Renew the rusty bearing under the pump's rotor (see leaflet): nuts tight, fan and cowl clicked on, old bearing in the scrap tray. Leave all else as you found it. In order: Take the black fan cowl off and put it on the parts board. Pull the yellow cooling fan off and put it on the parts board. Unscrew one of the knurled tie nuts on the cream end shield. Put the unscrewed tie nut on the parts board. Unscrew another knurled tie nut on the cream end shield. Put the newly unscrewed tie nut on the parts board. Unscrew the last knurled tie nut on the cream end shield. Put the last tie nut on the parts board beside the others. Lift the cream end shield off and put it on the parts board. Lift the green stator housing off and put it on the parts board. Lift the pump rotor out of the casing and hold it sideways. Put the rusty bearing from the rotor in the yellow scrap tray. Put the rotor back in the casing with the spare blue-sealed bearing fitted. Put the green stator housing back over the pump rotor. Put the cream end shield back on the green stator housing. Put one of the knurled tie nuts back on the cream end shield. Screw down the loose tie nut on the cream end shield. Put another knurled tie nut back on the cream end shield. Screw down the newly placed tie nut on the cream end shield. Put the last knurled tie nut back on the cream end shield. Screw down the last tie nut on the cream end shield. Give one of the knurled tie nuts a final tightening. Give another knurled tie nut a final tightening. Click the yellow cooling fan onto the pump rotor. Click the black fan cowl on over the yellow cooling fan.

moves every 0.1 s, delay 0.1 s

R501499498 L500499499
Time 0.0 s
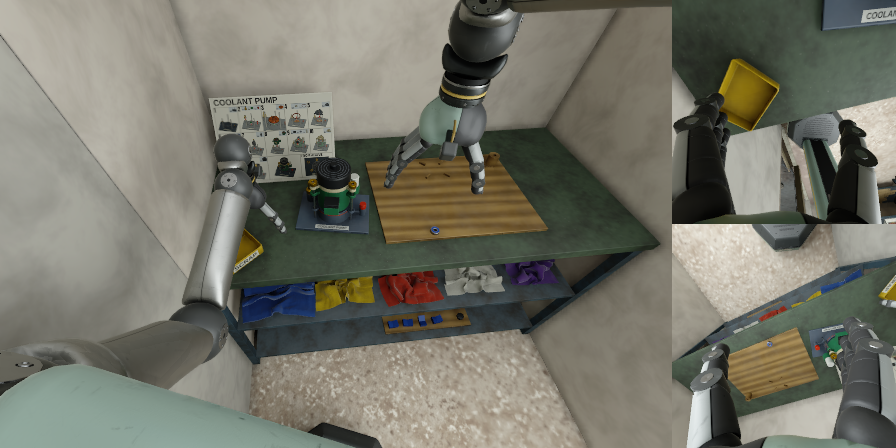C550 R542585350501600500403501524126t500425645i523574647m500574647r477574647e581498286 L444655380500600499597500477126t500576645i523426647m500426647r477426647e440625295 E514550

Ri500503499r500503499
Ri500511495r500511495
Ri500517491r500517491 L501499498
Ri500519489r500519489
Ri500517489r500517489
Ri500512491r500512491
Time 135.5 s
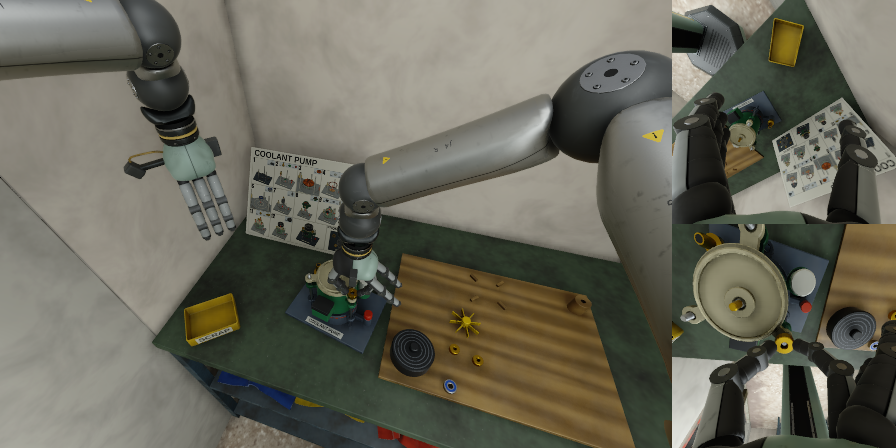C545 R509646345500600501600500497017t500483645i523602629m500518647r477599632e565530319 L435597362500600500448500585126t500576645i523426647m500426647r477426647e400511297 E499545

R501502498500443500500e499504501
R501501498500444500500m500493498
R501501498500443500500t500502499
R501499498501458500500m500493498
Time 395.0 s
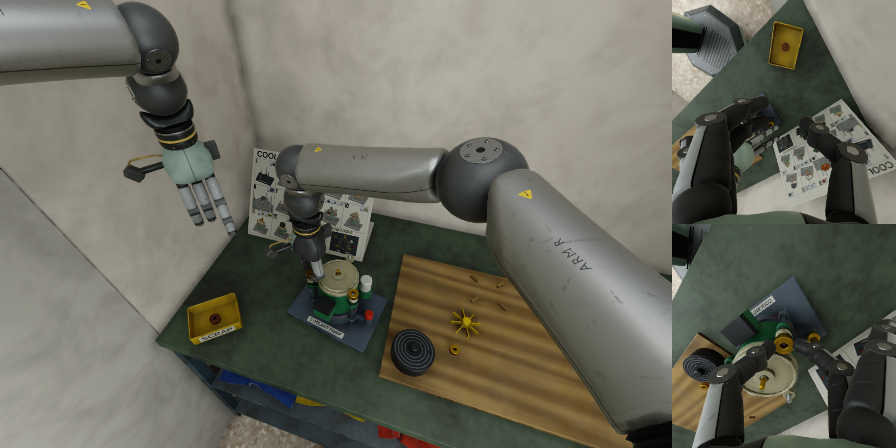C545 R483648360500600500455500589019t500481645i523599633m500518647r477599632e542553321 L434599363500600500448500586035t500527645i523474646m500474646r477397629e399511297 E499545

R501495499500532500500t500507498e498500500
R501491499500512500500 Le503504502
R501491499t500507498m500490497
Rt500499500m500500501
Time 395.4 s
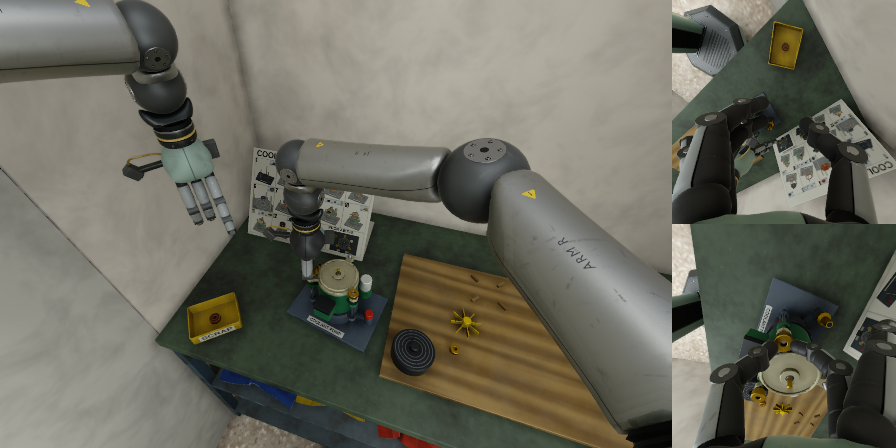C545 R483645360500600500503500600009t500486644i523599633m500512645r477599632e543552321 L434598363500600500448500586035t500527645i523474646m500474646r477397629e399511297 E499545

Rt500496501m500505502
Rt500495501m500506502
R502499498500498500500t500496501m500505501
R501499498500480500500e494494498
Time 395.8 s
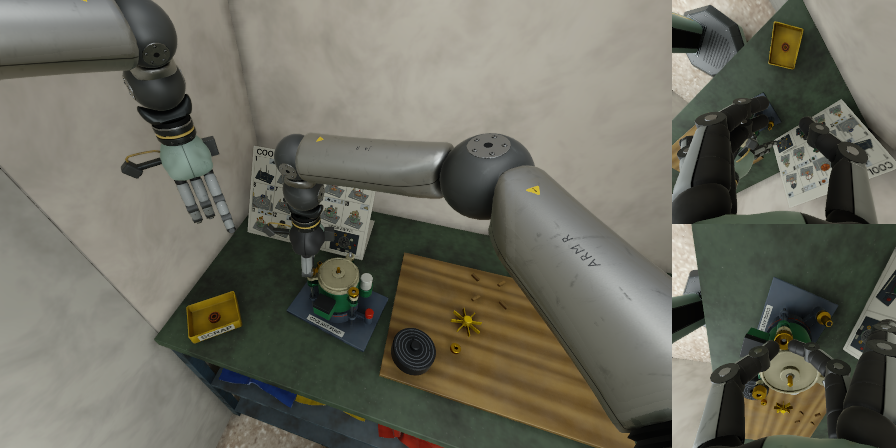C545 R483644360500600500503500600011t500485644i523599633m500513646r477599632e543551321 L434597363500600500448500586035t500527645i523474646m500474646r477397629e400511297 E499545

R500499499501460500500
R500499498501450500500
R501499498500448501500e494487498
R501499498500447501500
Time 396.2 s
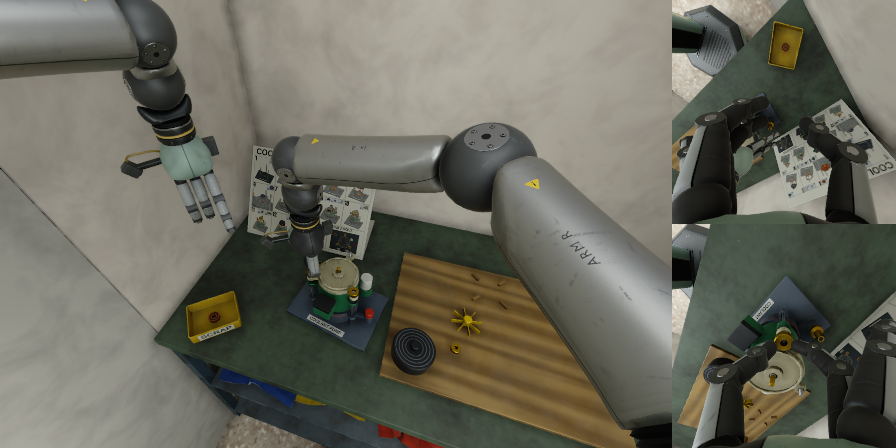C545 R483644360500600500455500589015t500483645i523599633m500516646r477599632e542547321 L434597363500600500448500586035t500527645i523474646m500474646r477397629e400511297 E499545

R501499498501447500500
R501500498501448500500
R501499498500448501500e491486496
R501499498500448501500
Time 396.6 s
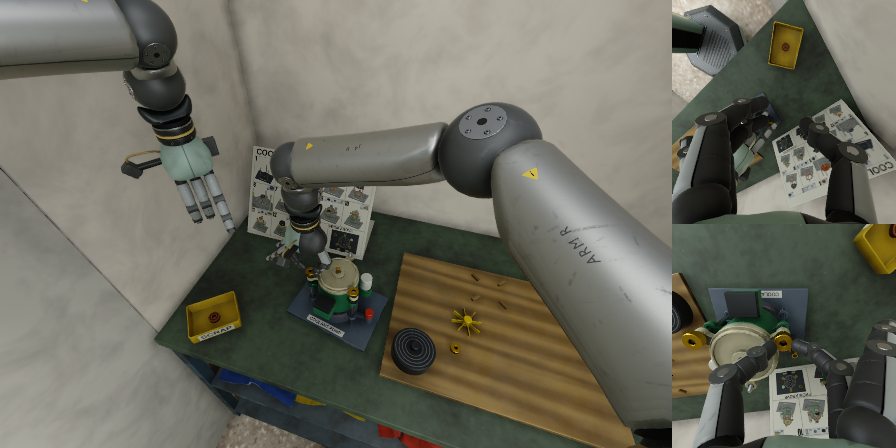C545 R483644360500600500405500530016t500483645i523599633m500516646r477599632e540542320 L434597363500600500448500586035t500527645i523474646m500474646r477397629e400511297 E499545

R501499498501448500500e494495498
R501499498501448500500e497503500
R502499499500448501500e498503500
R502499499500448501500e498503500
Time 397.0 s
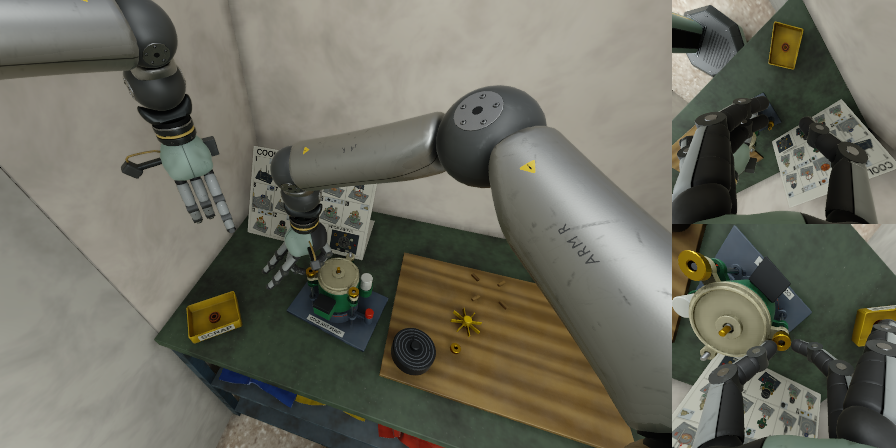C545 R483644359500600500411501454016t500483645i523599633m500516646r477599632e538538319 L434597363500600500448500586035t500527645i523474646m500474646r477397629e400511297 E499545

R502499499501448500500e498502500
R502499498501447500500e498502500
R501499498500447500500e498503500
R501499498500448501500
